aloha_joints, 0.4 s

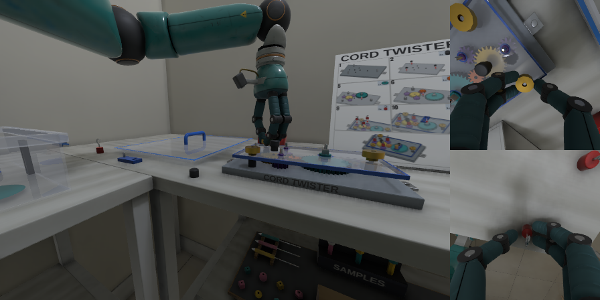R joints 142 116 -111 129 98 -82 110, 383 -387 24, 0 -1 -100, 32 -95 1, 19, tips 0 -18 144, 12 18 146, -12 18 146. L joints 115 60 -67 98 -84 96 111, 535 130 54, -2 -2 -100, 68 73 -3, 19, tips 0 20 146, 12 -16 147, -12 -16 147. Torso joints 306. Base. Head 28 12. Camera 169 44 101, 86 46 -21, 47 -88 0
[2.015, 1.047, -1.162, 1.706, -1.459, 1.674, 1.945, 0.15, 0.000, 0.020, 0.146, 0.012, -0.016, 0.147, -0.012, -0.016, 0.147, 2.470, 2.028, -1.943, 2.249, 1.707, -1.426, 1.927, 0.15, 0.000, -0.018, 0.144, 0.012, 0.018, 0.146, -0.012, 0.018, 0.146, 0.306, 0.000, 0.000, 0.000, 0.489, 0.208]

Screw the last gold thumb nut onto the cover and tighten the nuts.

[2.003, 1.017, -1.139, 1.677, -1.470, 1.718, 1.066, 0.01, 0.000, -0.003, 0.135, 0.012, 0.001, 0.139, -0.012, 0.003, 0.139, 2.461, 2.029, -1.947, 2.252, 1.698, -1.413, 1.928, 0.18, 0.000, -0.020, 0.145, 0.012, 0.020, 0.146, -0.012, 0.020, 0.146, 0.305, 0.000, 0.000, 0.000, 0.489, 0.208]
